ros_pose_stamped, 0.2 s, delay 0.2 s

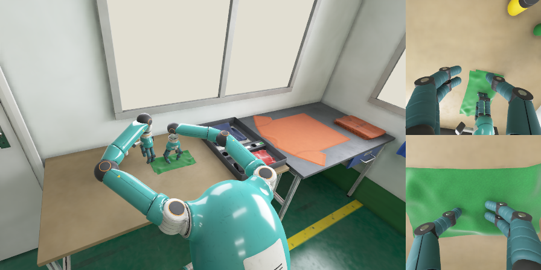R 615 18 819, -1 1 -100, 0 100 1, 42, tips 0 -30 145, 12 29 147, -12 29 146. L 543 201 949, 0 0 -100, 98 18 0, 44, tips 0 31 146, 12 -29 147, -12 -30 147. Base. Camera -370 435 1727, 70 -45 -55, -49 -87 8
right_pose: {position: {x: 0.6154, y: 0.0184, z: 0.8187}, orientation: {x: 0.000, y: -1.000, z: -0.003, w: 0.005}}
right_gripper: {position: 0.0418}
right_thumb: {thumb_x: 0.0000, thumb_y: -0.0301, thumb_z: 0.1454}
right_index: {index_x: 0.0115, index_y: 0.0291, index_z: 0.1466}
right_middle: {middle_x: -0.0115, middle_y: 0.0285, middle_z: 0.1464}
left_pose: {position: {x: 0.5429, y: 0.2013, z: 0.9495}, orientation: {x: -0.641, y: -0.767, z: -0.001, w: 0.002}}
left_gripper: {position: 0.0440}
left_thumb: {thumb_x: 0.0000, thumb_y: 0.0314, thumb_z: 0.1456}
left_index: {index_x: 0.0115, index_y: -0.0294, index_z: 0.1466}
left_middle: {middle_x: -0.0115, middle_y: -0.0300, middle_z: 0.1467}
base: {forward: 0.0000, left: 0.0000, turn_left: 0.000}

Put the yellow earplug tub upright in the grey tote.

right_pose: {position: {x: 0.6147, y: 0.0180, z: 0.8123}, orientation: {x: 0.000, y: -1.000, z: -0.003, w: 0.005}}
right_gripper: {position: 0.0425}
right_thumb: {thumb_x: 0.0000, thumb_y: -0.0295, thumb_z: 0.1454}
right_index: {index_x: 0.0115, index_y: 0.0287, index_z: 0.1466}
right_middle: {middle_x: -0.0115, middle_y: 0.0288, middle_z: 0.1462}
left_pose: {position: {x: 0.5429, y: 0.2012, z: 0.9494}, orientation: {x: -0.641, y: -0.767, z: -0.001, w: 0.002}}
left_gripper: {position: 0.0446}
left_thumb: {thumb_x: 0.0000, thumb_y: 0.0309, thumb_z: 0.1458}
left_index: {index_x: 0.0115, index_y: -0.0288, index_z: 0.1466}
left_middle: {middle_x: -0.0115, middle_y: -0.0305, middle_z: 0.1467}
base: {forward: 0.0000, left: 0.0002, turn_left: 0.000}
